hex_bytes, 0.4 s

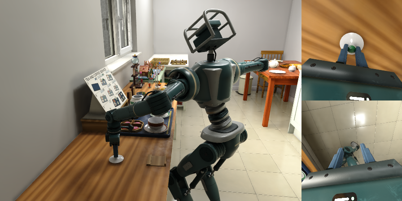R 505 538 1690, 0 100 0, 100 0 -6, 49. L -190 627 997, -1 100 0, 12 0 -99, 22. Base. Camera 1411, -1 33 95, 100 2 0

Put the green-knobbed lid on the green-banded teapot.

8008008008008008008D180A7CB6B4800800800E34800800800
